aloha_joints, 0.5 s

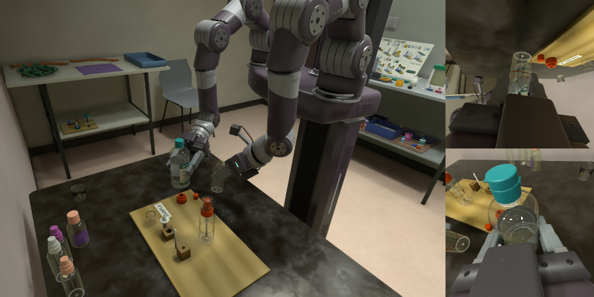R joints -17 53 56 77 -23 -71 -3, 472 23 63, 69 59 -42, 65 -76 0, 62. L joints 16 30 65 94 120 49 -27, 378 129 77, 44 -55 -71, 87 45 20, 36. Torso joints 725. Base. Camera 673 730 537, -39 -79 -48, -91 42 4
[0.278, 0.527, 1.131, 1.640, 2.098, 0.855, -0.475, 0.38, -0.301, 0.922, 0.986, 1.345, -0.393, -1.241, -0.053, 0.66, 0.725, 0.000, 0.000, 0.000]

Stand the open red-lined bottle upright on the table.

[0.183, 0.643, 1.072, 1.594, 2.114, 0.871, -0.215, 0.33, -0.300, 0.922, 0.986, 1.345, -0.394, -1.242, -0.053, 0.61, 0.725, 0.000, 0.000, 0.000]
